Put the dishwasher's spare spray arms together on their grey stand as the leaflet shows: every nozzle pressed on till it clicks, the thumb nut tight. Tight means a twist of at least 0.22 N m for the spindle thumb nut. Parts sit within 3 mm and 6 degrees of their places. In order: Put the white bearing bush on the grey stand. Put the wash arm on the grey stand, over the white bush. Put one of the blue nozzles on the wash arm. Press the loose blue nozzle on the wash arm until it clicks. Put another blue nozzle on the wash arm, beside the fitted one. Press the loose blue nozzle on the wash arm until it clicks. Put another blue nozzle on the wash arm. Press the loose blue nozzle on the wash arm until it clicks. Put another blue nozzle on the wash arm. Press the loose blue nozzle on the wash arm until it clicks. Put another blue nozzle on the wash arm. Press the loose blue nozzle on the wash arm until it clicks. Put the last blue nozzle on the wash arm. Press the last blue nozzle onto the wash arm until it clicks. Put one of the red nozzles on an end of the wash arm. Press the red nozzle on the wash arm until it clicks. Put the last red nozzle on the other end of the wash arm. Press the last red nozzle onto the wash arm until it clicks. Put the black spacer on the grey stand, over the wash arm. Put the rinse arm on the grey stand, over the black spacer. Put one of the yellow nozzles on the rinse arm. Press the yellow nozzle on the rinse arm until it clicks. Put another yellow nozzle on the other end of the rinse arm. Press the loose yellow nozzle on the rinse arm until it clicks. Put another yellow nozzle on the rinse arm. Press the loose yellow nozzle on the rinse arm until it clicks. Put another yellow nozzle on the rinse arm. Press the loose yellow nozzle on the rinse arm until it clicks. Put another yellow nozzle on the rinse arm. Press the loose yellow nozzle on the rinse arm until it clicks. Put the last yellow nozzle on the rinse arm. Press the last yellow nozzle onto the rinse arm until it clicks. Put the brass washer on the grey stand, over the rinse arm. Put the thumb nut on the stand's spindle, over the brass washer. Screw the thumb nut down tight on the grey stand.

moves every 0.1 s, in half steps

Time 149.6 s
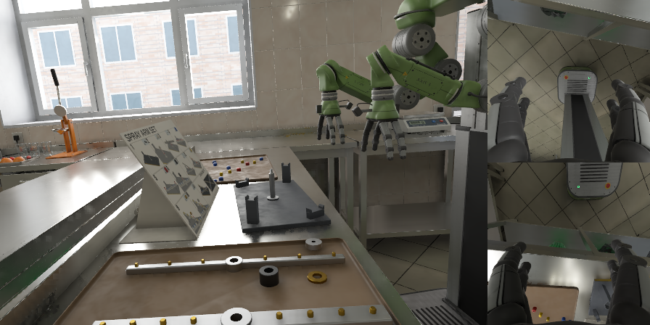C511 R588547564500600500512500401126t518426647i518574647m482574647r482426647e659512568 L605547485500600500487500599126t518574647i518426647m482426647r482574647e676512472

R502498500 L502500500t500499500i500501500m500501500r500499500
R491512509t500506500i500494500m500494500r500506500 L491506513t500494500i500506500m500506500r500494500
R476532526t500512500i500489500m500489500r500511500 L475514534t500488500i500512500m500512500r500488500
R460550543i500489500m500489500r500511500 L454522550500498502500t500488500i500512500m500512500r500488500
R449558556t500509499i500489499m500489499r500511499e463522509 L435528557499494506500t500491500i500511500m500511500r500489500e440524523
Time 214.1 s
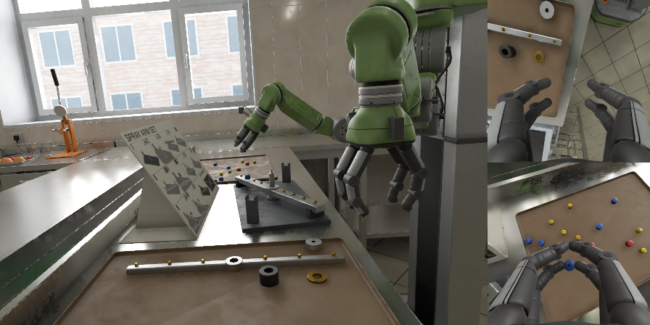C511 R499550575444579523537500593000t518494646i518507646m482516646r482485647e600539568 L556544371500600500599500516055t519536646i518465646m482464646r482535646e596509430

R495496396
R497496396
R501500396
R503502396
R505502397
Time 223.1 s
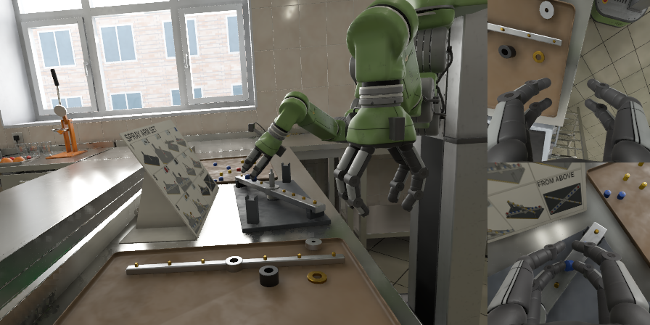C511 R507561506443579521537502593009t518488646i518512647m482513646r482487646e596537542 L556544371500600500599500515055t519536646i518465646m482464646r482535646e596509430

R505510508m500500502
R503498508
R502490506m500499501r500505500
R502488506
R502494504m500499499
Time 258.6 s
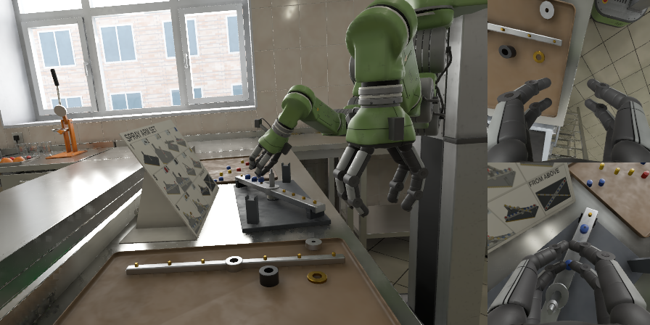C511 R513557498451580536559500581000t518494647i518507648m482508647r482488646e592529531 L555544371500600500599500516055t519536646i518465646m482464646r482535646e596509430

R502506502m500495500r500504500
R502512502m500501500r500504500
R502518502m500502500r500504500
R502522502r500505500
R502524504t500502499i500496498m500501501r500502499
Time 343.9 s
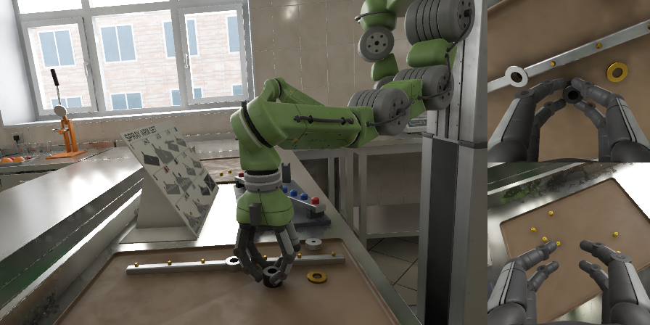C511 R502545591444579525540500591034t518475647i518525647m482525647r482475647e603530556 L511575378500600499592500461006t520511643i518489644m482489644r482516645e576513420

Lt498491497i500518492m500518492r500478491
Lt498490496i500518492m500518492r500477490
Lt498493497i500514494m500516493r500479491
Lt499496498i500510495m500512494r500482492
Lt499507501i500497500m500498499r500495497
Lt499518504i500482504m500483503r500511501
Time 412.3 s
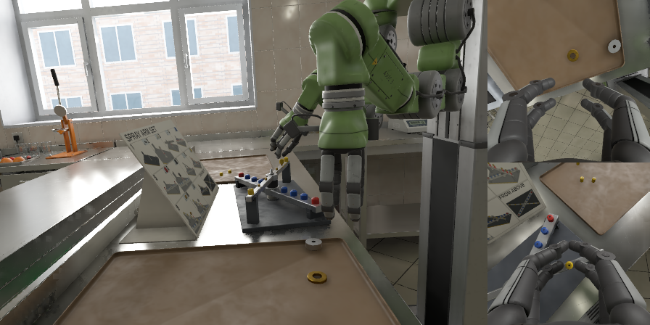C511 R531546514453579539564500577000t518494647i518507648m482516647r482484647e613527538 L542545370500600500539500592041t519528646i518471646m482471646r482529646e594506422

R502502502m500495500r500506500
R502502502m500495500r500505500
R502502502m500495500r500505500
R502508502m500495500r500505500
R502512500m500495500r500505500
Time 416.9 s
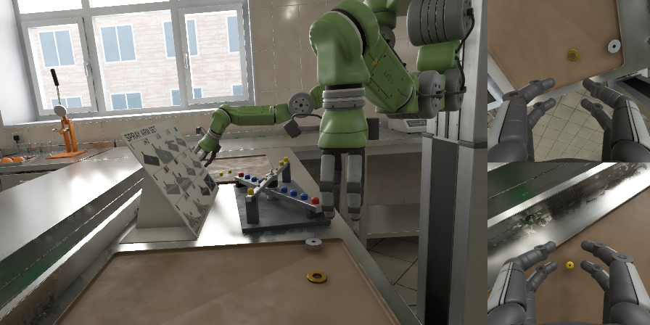C511 R452568595449580532553500585038t518473646i518527647m482527646r482473647e560512562 L542545370500600500539500592041t519528646i518471646m482471646r482529646e594506422

hold
hold
hold
R502498498
hold
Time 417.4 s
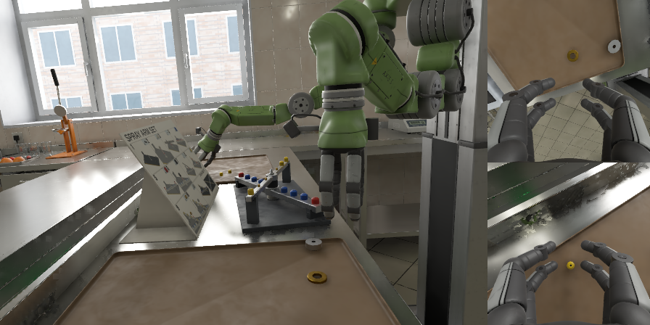C511 R452569595449580532553500585038t518473646i518527647m482527646r482473647e560512562 L542545370500600500539500592041t519528646i518471646m482471646r482529646e594506422

hold
hold
R506508504t500504500i500495500m500495500r500506500
R508518506
R506522504t500504500i500495500
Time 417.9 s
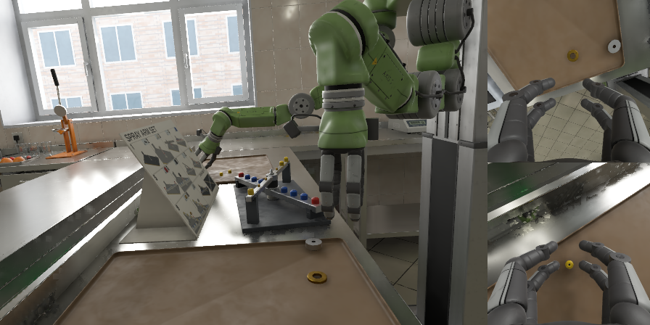C511 R453571595449580532553500585031t518476646i518523647m482523646r482478647e561513562 L542545370500600500539500592041t519528646i518471646m482471646r482529646e594506422

R502518502t500504500i500495500m500495500r500506500
R502514502t500504500i500495500m500496500r500506500
R504508502t500504500i500495500m500496500r500506500
R504502500t500504500i500495500m500495500r500506500
Rt500504500i500495500r500506500
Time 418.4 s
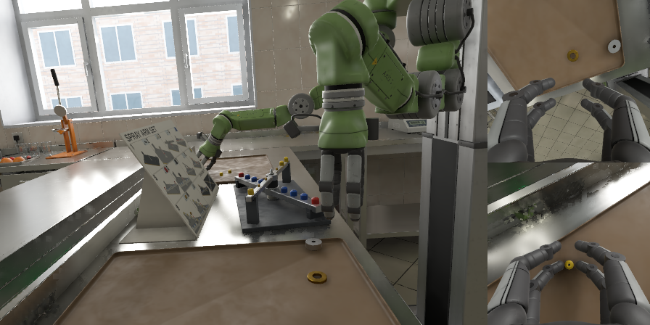C511 R453574595449579532553500585018t518482646i518516647m482518646r482485647e560513562 L542545370500600500539500592041t519528646i518471646m482471646r482529646e594506422

Rt500504500i500495500m500496500r500506500
Rt500504500i500495500m500495500r500506499
Rt500504500i500495500m500498500r500503499
Rt500504500i500495500m500501500r500501499
Rt500504500i500495500
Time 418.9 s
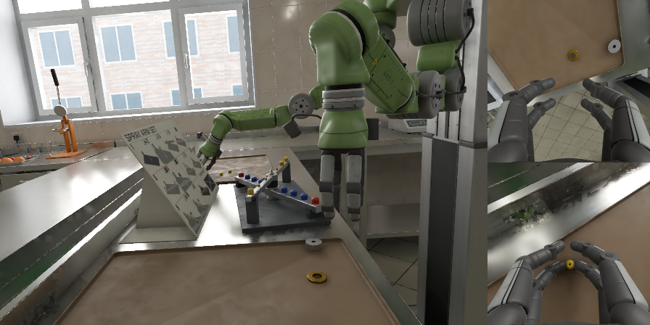C511 R453574595449580532553500585005t518488646i518510647m482516647r482487647e560513562 L542545370500600500539500592041t519528646i518471646m482471646r482529646e594506422

Rt500504501i500495500m500501500
Rt500504500i500495500
Rt500505500
R504496502t500502499i500497499m500497499r500503499
R508476498t500505497i500492496m500491497r500509497
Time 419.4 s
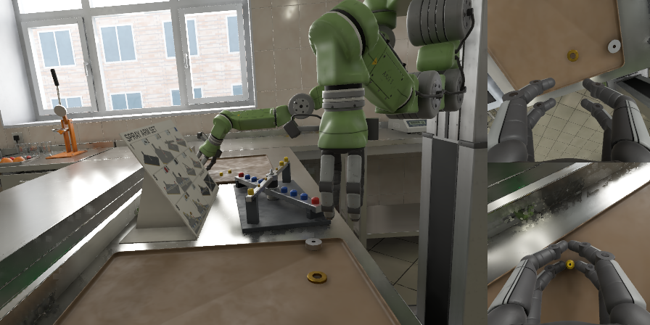C511 R453574595449580532553500585000t518492647i518506647m482516647r482488647e561513562 L542545370500600500539500592041t519528646i518471646m482471646r482529646e594506422

R513450489t500502498i500495497m500494498r500506498
R528434470500498500500r500505498
R543430455
R553436443500496500500t500503499
R558444433500494500500
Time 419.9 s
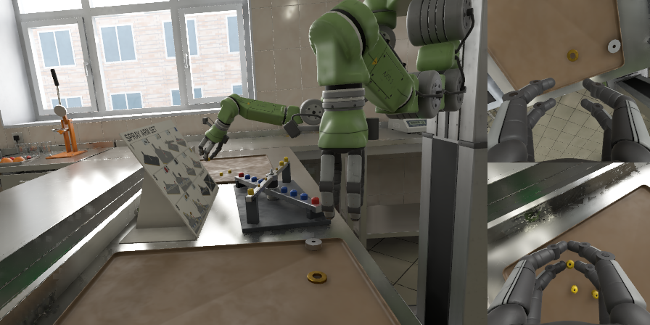C511 R463557584447579531551500586000t518492646i518505646m482515646r482488646e570519557 L542545370500600500539500592041t519528646i518471646m482471646r482529646e594506422

R560454428500494498500
R562460426500494498500
R564466424500494498500
R564472422500492498500
R565476420500492498500
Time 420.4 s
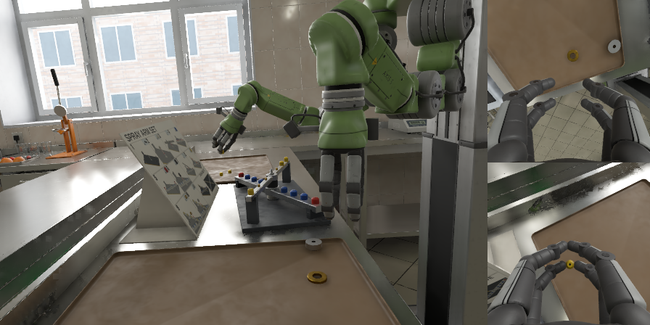C511 R480547563445579527545500589000t518492646i518505646m482515646r482488646e585525549 L542545370500600500539500592041t519528646i518471646m482471646r482529646e594506422

R565480420500492500500
R565484420500492500500
R565488420500492498500
R565490418498490498500
R565492418498490498500
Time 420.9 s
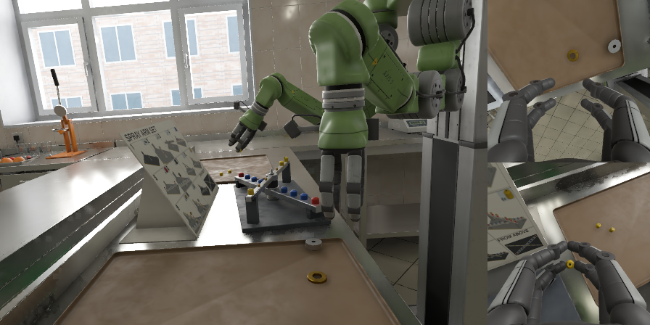C511 R496544543443579523538500592000t518492646i518505646m482515646r482488646e599528544 L542545370500600500539500592041t519528646i518471646m482471646r482529646e594506422

R565496418500490498500t500502499
R567498418500490498500
R565500418500492498500
R565502416500492498500
R565504416498490500500
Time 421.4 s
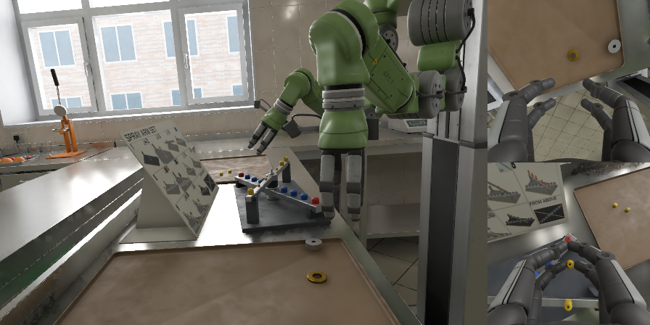C511 R515544517442579518529500596000t518492646i518505646m482515646r482488646e609529541 L542545370500600500539500592041t519528646i518471646m482471646r482529646e594506422

R563508418498490500500
R562510422500492498500
R558510429500494498500
R547510439
R534510456
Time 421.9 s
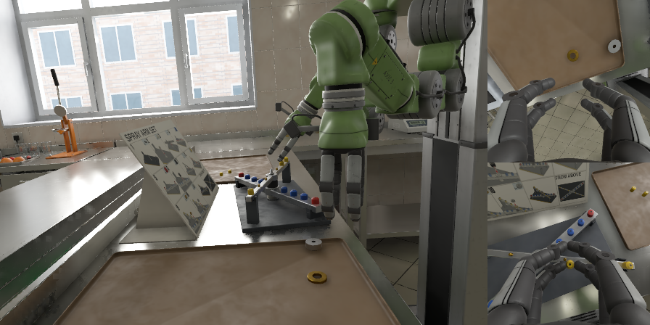C511 R528546499441579515524500597000t518492646i518505646m482515646r482488646e615530539 L542545370500600500539500592041t519528646i518471646m482471646r482529646e594506422

R519506477498498500500
R508500494
hold
hold
Ri500497499
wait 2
R502498504i500497498
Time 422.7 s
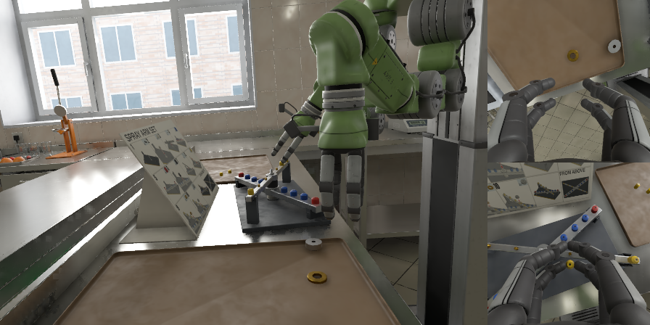C511 R531547496441580514523500597000t518492646i518505646m482515646r482488646e615530538 L542545370500600500539500592041t519528646i518471646m482471646r482529646e594506422

hold
hold
hold
R486504505
R474508507
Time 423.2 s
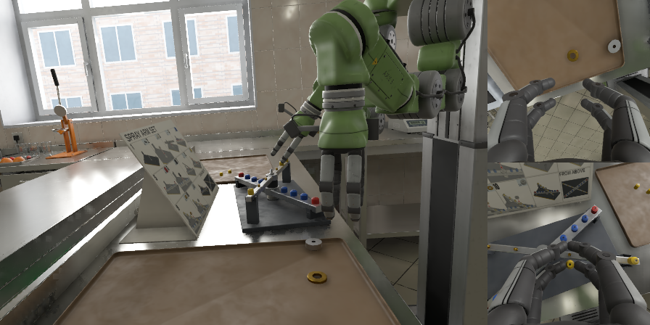C511 R529547496441580514523500597000t518492646i518505646m482515646r482488646e615530538 L542545370500600500539500592041t519528646i518471646m482471646r482529646e594506422

R476510507
R484510505
R492510504
R500510504
R502508502t500503499i500496498
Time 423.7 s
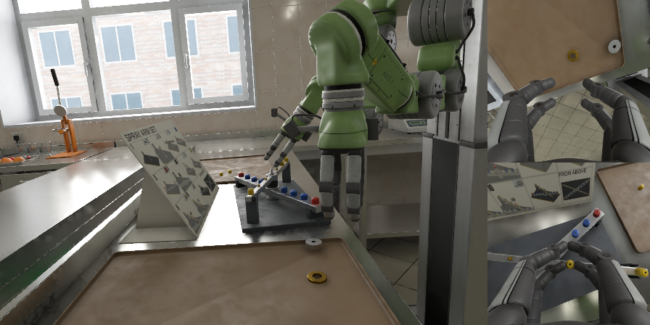C511 R525550497441580514523500597000t518492646i518505646m482515646r482488646e613531538 L542545370500600500539500592041t519528646i518471646m482471646r482529646e594506422

R502506502
hold
R502502502
Rt500502499i500496499
hold
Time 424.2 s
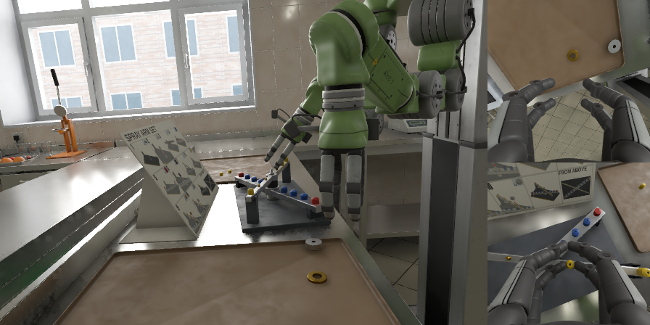C511 R525551497441580514523500597000t518493646i518505646m482515646r482488646e613531538 L542545370500600500539500592041t519528646i518471646m482471646r482529646e594506422

hold
Rm500503499r500497499
hold
hold
Rm500504500r500496500
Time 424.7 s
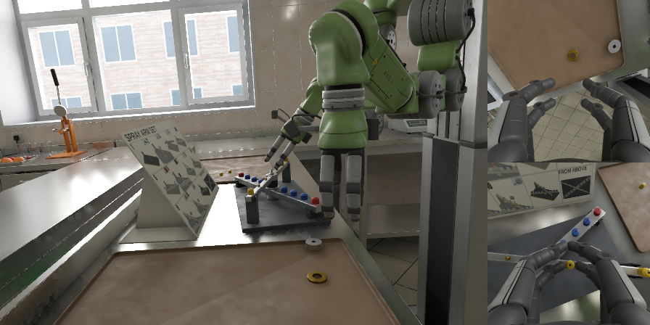C511 R525551497441580514523500597000t518492646i518505646m482518645r482486645e613531538 L542545370500600500539500592041t519528646i518471646m482471646r482529646e594506422

Rm500505501r500495501
hold
Rr500497501
hold
hold
R502478502
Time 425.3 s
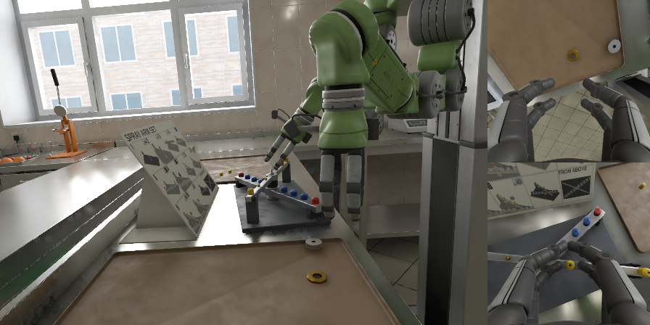C511 R525551497441580514523500597000t518492646i518505646m482522646r482481646e613531538 L542545370500600500539500592041t519528646i518471646m482471646r482529646e594506422

R502462502
R502470502
hold
hold
hold
R502500504t500504500i500499500m500496500r500505500
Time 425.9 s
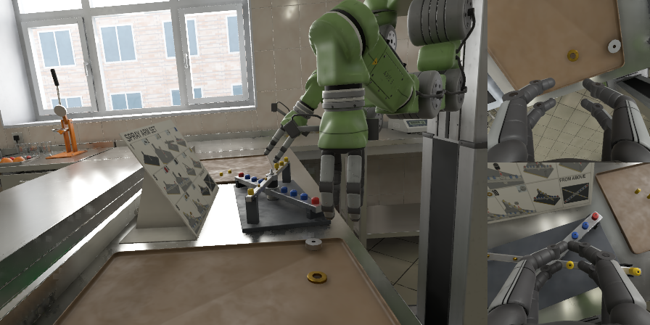C511 R525546497441580514523500597000t518492646i518505646m482522646r482481646e612530537 L542545370500600500539500592041t519528646i518471646m482471646r482529646e594506422

R502500506
Rt500504500
R502500502m500496500r500505500
R502502502m500496500r500505500
R502502502m500496500
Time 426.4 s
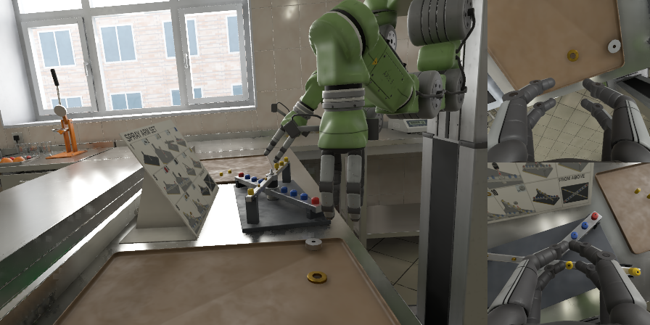C511 R525547498441580514523500597000t518494647i518507647m482517646r482488647e613530537 L542545370500600500539500592041t519528646i518471646m482471646r482529646e594506422

R502502502m500496500r500505500
R502502502m500496500r500505500
R502506502m500496500r500505500
R502512502m500496500r500505500
R502516502m500496500r500501500
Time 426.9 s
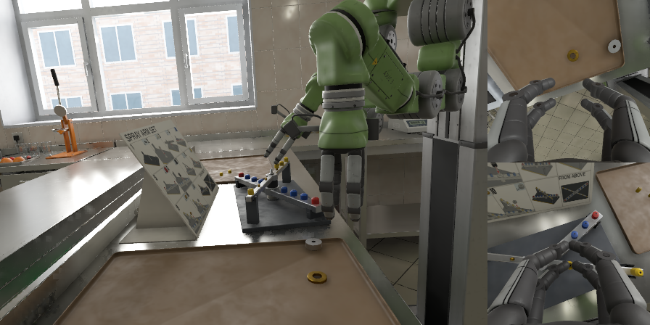C511 R525548498441579514523500597000t518494647i518507647m482512646r482494647e613530538 L542545370500600500539500592041t519528646i518471646m482471646r482529646e594506422

R502518502m500496500r500499500
R504522504m500496500
R502520504t500504498i500495498m500497499r500505498
R502522504t500505498i500493497m500496498r500508498
R502524504
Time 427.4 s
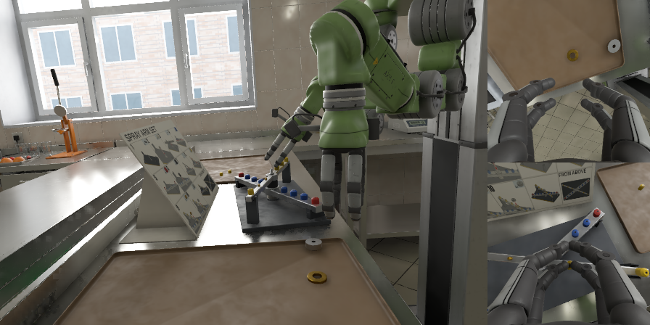C511 R525551498440579513523501597000t518494647i518507647m482510646r482492647e613531538 L542545370500600500539500592041t519528646i518471646m482471646r482529646e594506422

hold
hold
Rr500506498
Rt500504498i500494497
R504516506t500503498
R504500504t500497499i500501499m500499499r500500499
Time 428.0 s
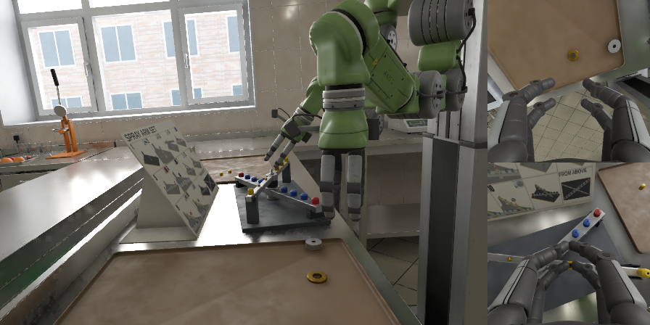C511 R525551498440579513523501597000t518494647i518507647m482511646r482493647e613532538 L542545370500600500539500592041t519528646i518471646m482471646r482529646e594506422

R502480506t500486500i500513500m500509500r500489500
R497458510t500479500i500520500m500515500r500481500
R491448519500502500500i500519500m500516501r500481500
R479464545500504500500
R462482572502506500500
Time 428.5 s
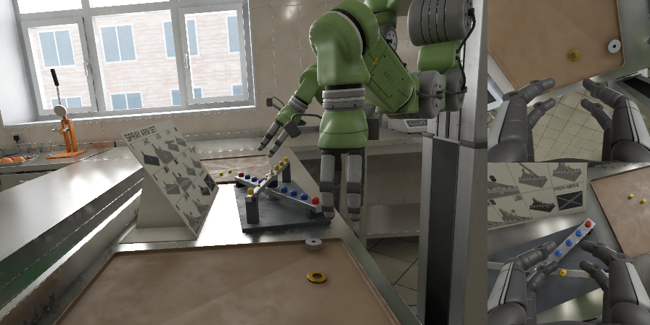C511 R521542505442580515525500597037t518473647i518526646m482526647r482474646e611528538 L542545370500600500539500592041t519528646i518471646m482471646r482529646e594506422

R453496587502506500500r500498500
R451506589500506500500
R451512589500506502500
R453514589500506502500
R455516589
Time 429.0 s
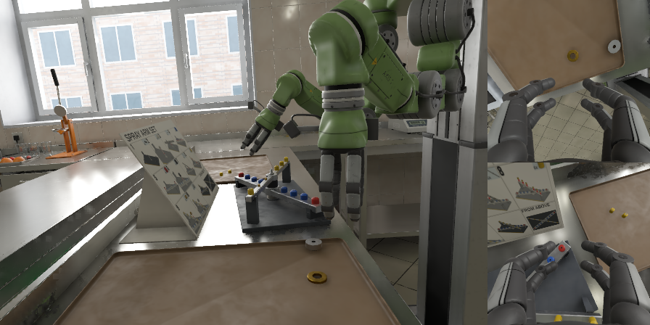C511 R507545529443580518530500595039t518473647i518527646m482527647r482473646e607530542 L542545370500600500539500592041t519528646i518471646m482471646r482529646e594506422

R457518589500504502500
R457522589500504502500
R455524591502504500500
R457526591502504500500
R459528589500504502500
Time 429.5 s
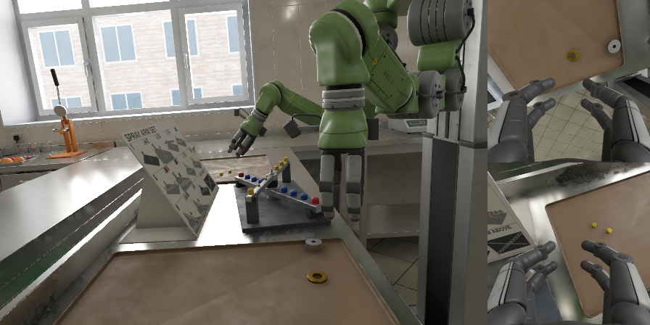C511 R495551553444580520533499594039t518473647i518527646m482527647r482473646e601531547 L542545370500600500539500592041t519528646i518471646m482471646r482529646e594506422

R461530588
R463530588500502502500
R465534588500504502500
R467538588
R473540584
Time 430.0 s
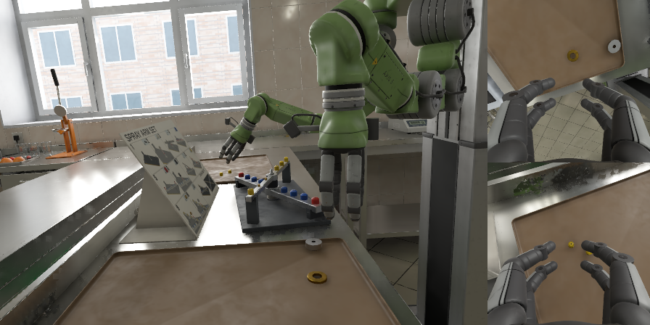C511 R484561577444580521536500593039t518473647i518527646m482527647r482473646e594531554 L542545370500600500539500592041t519528646i518471646m482471646r482529646e594506422

R480540577
R492536563
R501530544
R503516522
R502504508
